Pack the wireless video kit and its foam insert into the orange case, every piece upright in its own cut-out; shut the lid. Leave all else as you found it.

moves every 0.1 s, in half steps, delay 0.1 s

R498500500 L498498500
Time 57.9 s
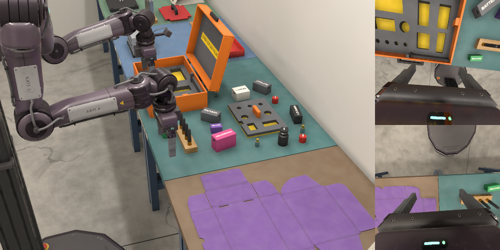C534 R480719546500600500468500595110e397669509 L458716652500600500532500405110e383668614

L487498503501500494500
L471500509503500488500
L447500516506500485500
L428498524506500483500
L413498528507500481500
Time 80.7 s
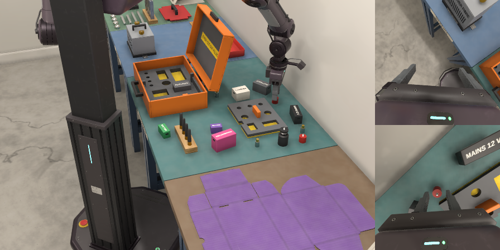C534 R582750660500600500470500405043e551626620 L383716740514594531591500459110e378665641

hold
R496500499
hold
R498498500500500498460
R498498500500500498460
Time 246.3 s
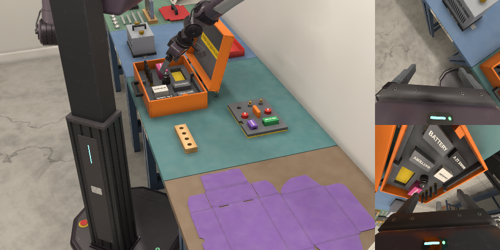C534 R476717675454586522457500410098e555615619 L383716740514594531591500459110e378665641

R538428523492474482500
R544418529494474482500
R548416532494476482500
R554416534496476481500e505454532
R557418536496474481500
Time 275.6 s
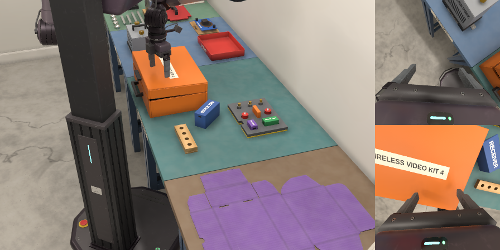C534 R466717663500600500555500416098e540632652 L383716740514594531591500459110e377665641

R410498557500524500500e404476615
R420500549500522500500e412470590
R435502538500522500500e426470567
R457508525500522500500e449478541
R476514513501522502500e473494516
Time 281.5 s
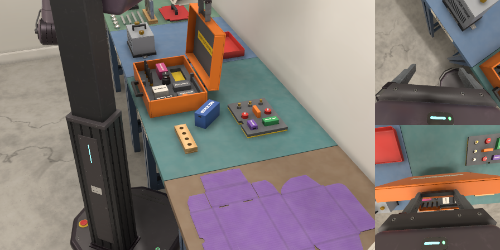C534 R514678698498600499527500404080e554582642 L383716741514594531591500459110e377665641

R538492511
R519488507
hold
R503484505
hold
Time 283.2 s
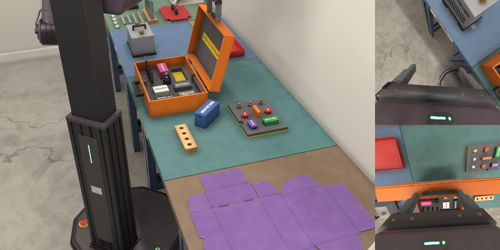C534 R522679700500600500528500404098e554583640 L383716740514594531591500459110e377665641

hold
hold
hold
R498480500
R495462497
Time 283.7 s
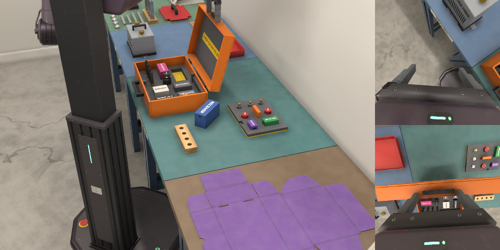C534 R521678700500600500528500404098e554583640 L383716740514594531591500459110e377665641

R467472484500496500500
R437496470500490500466e494494515
R417516461500488500500e491498529
R409530458500488500500
R416540447500488500500
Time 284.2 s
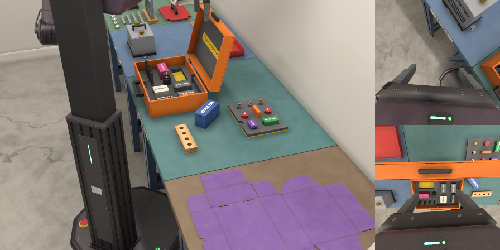C534 R507676694500600500534500406090e553581642 L383716740514594531591500459110e377665641

R429546438500488500500
R452554425500490500500
R475560416500490500500e508532492
R493560410501488502500e517540465
R508560409501488502500e523556429
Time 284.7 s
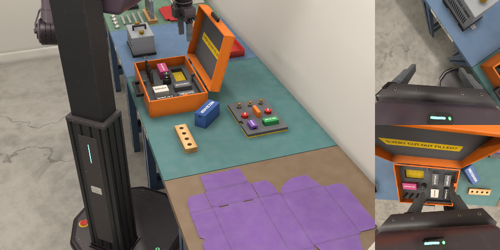C534 R493691675500600500544500410064e553589648 L383716741514594531591500459110e377665641

R517560412500488500500e524572399 Le503504503
R527558414500488500500e516564374
R531558413500490500500e504538363
R529560412500490500500e495516369
R533558415500488500500e485498373
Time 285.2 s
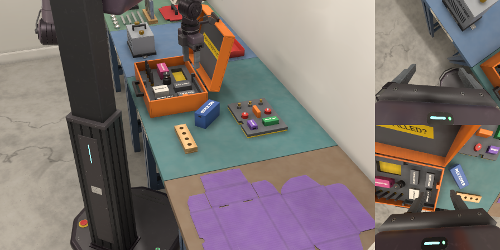C534 R500710648500600500554500416064e557604612 L383716740514594531591500459110e378665641

R540556421500488500500
R553554426500488498500
R563550435502486499500
R578544451502486500500
R588536468500488500500
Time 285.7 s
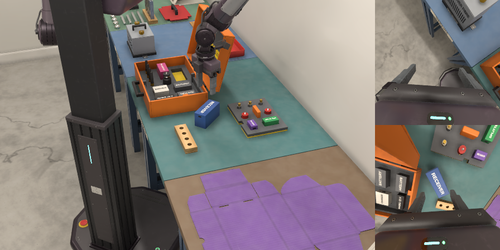C534 R514723630500600500562500422064e552599592 L383716740514594531591500459110e378665642

R597524489500488500500
R601514506500488500500
R602504521500488500500
R590500528500488500500
R541498526500490500500
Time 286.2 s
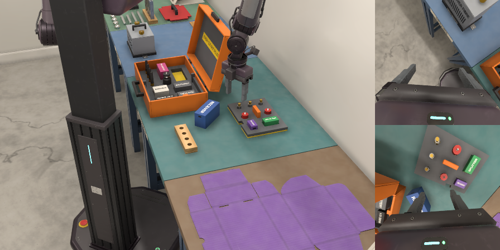C534 R542728631500600500571500429064e550597588 L383716740514594531591500459110e378665642

R485498521500490498500
R435496507500488498500
R401498493500488500500
R390502488500488500500
R394508489500490500500
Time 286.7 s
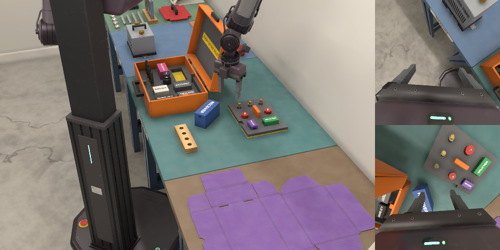C534 R528728633500600500579500438064e552599592 L383716740514594531591500459110e378665642

R412520491500490500500
R436532493500488500500
R464534495500488500500
R484530498500490500500
R494516499502494500500
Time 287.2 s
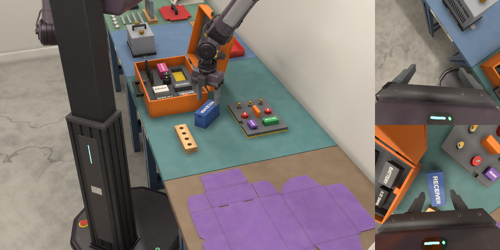C534 R513735632500600500584500446064e554607600 L383716741514594531591500459110e378665642

R499504498
hold
hold
hold
hold
R498498501
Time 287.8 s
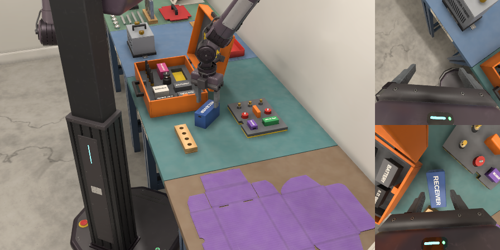C534 R513737631500600500585500447064e554608602 L383716740514594531591500459110e378665642

R497498503
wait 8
R499500498
hold
hold
hold
hold
hold
hold
R497506497
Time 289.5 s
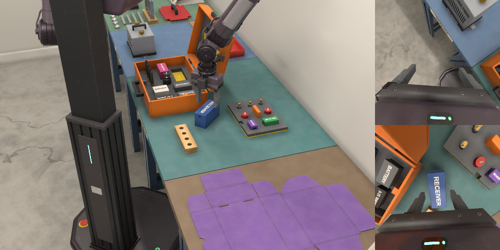C534 R513737632500600501585500447064e554608602 L383716740514594531591500459110e378665642

R497516497498498500500
R499526498
R500532500
R499534498
R498534500
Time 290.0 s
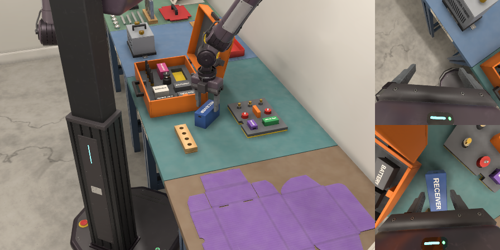C534 R513742632500600500586500448064e554612606 L383716740514594531591500459110e378665642

R497528497
R498520500
hold
R498502500
hold
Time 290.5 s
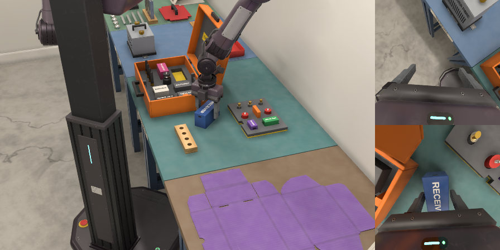C534 R513749632500600500586500448064e553617610 L383716740514594531591500459110e378665642

R498498500500500500460
R498498500500500500460
R498498500500500498460
R498498500500500498460
R498498500500500500460
R498500500500500500490
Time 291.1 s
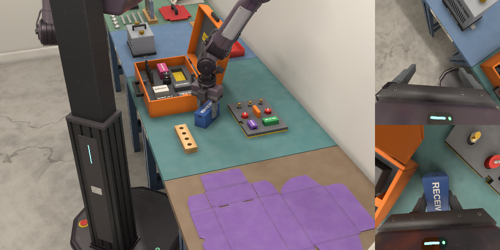C534 R513749632500600500586500448048e553617610 L383716740514594531591500459110e378665642

R498498500500500500490
R499498498500500500490
hold
hold
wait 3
R498480500
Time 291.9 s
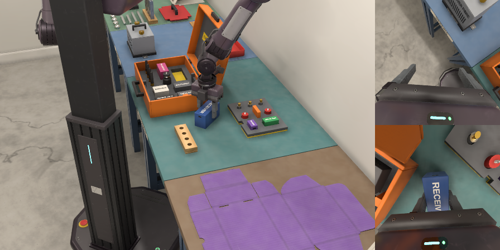C534 R513749632500600500586500448048e553617610 L383716740514594531591500459110e378665642

R498456500
R498432500
R493416496500496500500
R478410489500488500500
R462418487500482500500
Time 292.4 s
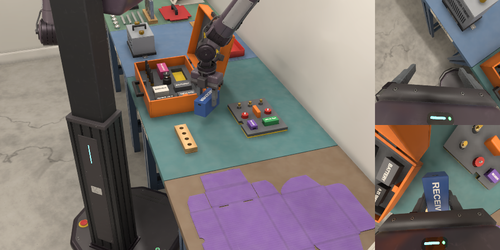C534 R512734631500600500587500450048e554608601 L383716740514594531591500459110e378665642

R447452516500480500500
R441484556500478500500
R452498587500478500500
R465500603500478500500
R470498606500480500500
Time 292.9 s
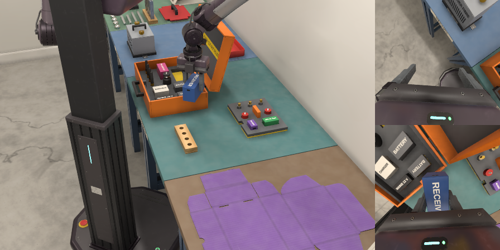C534 R500725643500600500595500469048e555611607 L383716740514594531591500459110e378665642

R469496604500480500500
R469496602500478500500e480530610
R471498602500478500500e474522607
R471498604500480500500
R471498604500480500500
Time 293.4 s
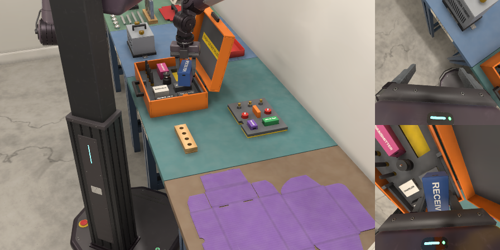C534 R492725673500600499599500488048e551621637 L383716740514594531591500459110e378665641

R473496605502478499500
R473498603502478499500
R472508598500480500500
R474518592500480500500
R480532573502478500500
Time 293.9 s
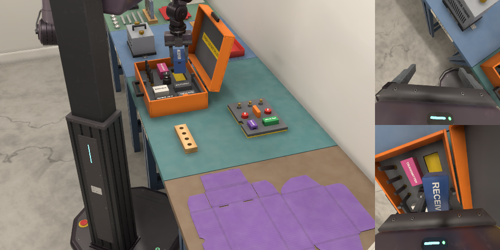C534 R485727701500600499600500508048e539625660 L383716741514594531591500459110e378665641

R488544549502478500500
R495542519502480500500
R499530504502482500500
R501516496500488500500
hold
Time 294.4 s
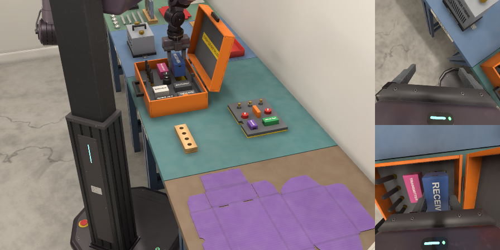C534 R483737711500600500596500527048e530628668 L383716741514594531591500459110e378665641

hold
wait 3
R503496497
hold
hold
hold
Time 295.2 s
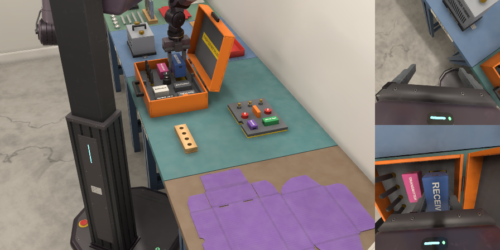C534 R483738710500600499596500528048e530628668 L383716741514594531591500459110e378665641

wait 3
R504500499502500500500
R508506502
R508514500
R502518499
R499522498
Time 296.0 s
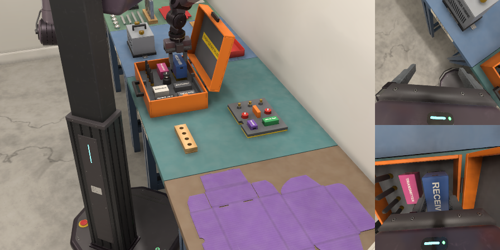C534 R484740711500600500596500528048e530629668 L383716741514594531591500459110e378665641

R499524498
R500526498
R500528498
R500522502
hold
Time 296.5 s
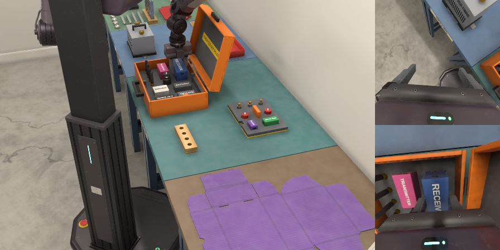C534 R484745710500600500596500528048e526632669 L383716740514594531591500459110e378665642

hold
hold
R500502502502500500500
R500502502500500500500
R500502500498498500500
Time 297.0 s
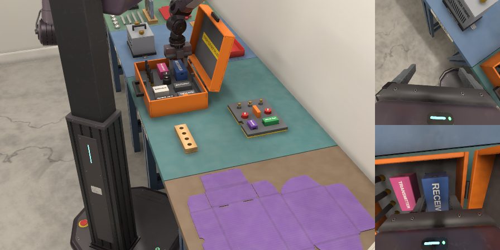C534 R484746711501600497596500527048e526632669 L383716740514594531591500459110e378665641

R500500500498498500500
hold
hold
R500500500500500500510
R500500500500500500509
hold
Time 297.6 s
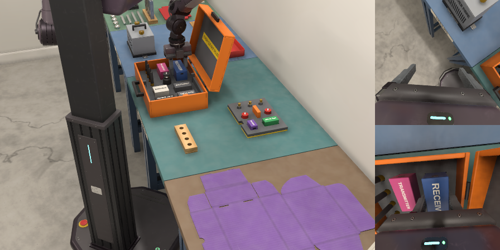C534 R484746711501600496596500528048e525632670 L383716740514594531591500459110e378665641

hold
hold
hold
hold
hold
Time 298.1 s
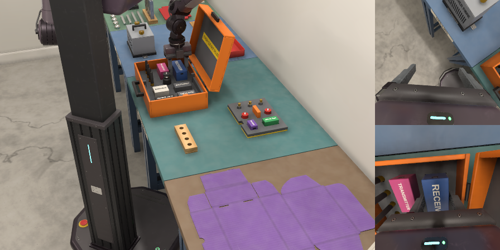C534 R484746711501600496596500528057e525633670 L382716741514594531591500459110e378665641

hold
R500500498
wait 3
R500478498
R500456498
R500434498
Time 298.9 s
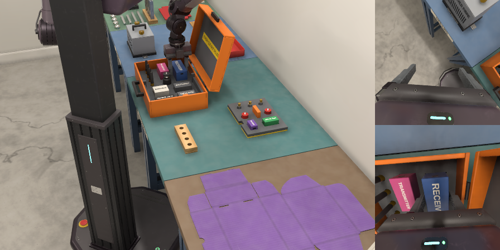C534 R484745711501600496596500528057e525632670 L383716741514594531591500459110e378665641

R501426486500500500473
R507446452e540470479
R515478411
R518498391
R517504389500500500500
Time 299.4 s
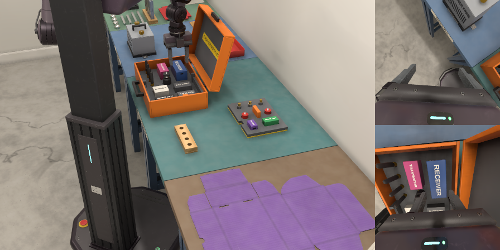C534 R486731701501600496596500528053e536624664 L382716741514594531591500459110e378665641

R516506391
R518506393502500500500
R519506394
R524506393
R530506394
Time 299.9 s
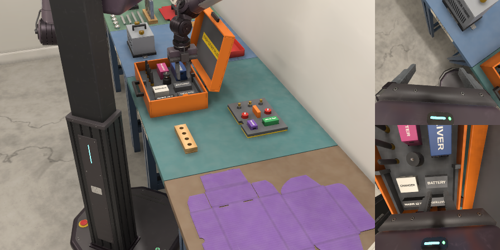C534 R491732672501600497596500528030e548623645 L383716740514594531591500459110e378665641

R537504398
R544502402502500500500
R550502403
R558502411e507454386
R565502417e496452388
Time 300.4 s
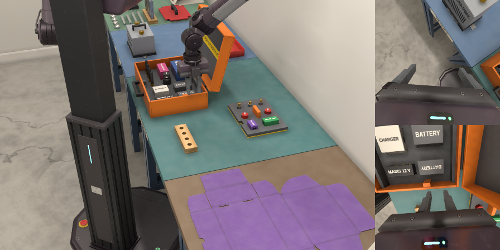C534 R502733644501600498596500528030e555615618 L383716740514594531591500459110e378665641

R576500424
R584500432502500500500
R589500447
R596500461
R600498485
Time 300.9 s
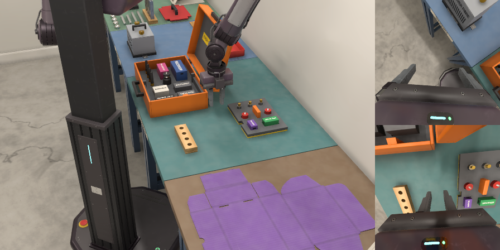C534 R524734624500600499596500527030e552601593 L383716740514594531591500459110e378665642

R601498508
R598500528502500500500
R593504541
R577512539
R558522531
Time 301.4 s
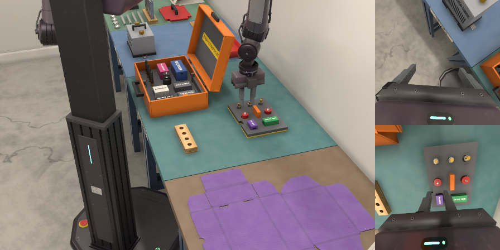C534 R554735629500600500596500528030e552600593 L383716740514594531591500459110e378665642

R533526518
R511526507
R500516500
hold
hold
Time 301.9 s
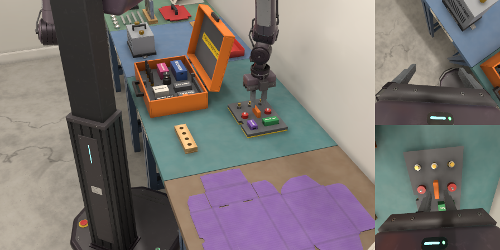C534 R560741632500600500596500528030e554604599 L383716740514594531591500459110e378665641

hold
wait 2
R496498499
hold
R496498499
hold
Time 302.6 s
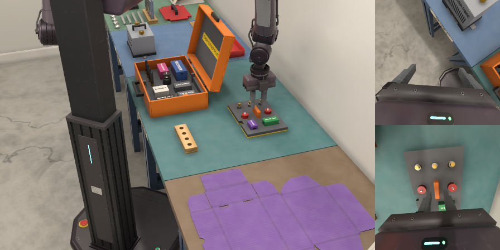C534 R560741632500600500596500528030e554604599 L383716740514594531591500459110e378665642

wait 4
R495502503502500500500
R493510504
R494524501
R496536501
R498534500
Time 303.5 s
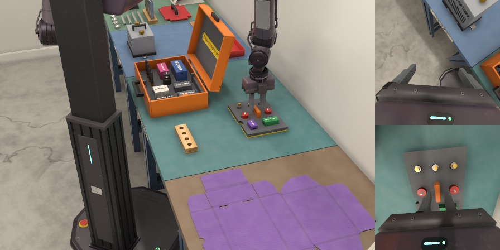C534 R559746633500600500596500527030e554608602 L383716740514594531591500459110e378665642

R498524500
R498512500
hold
hold
R498498500500500498494
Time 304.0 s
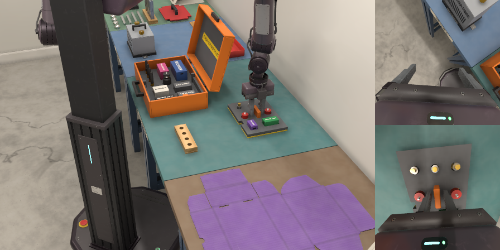C534 R559750633500600500596500528030e554610605 L383716740514594531591500459110e378665642

R498498500
hold
hold
R496498499500500500494
hold
